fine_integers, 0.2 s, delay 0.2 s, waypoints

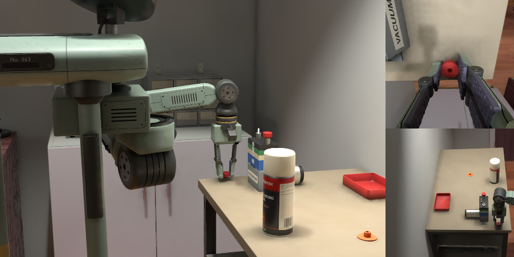R 506 325 31, 0 0 -100, -100 2 0, 24. Base. Camera 93 -1206 486, 20 96 -20, 98 -20 -1
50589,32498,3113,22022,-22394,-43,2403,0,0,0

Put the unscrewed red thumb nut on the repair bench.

50575,32491,1950,22050,-22383,-24,4022,-37,-5,0
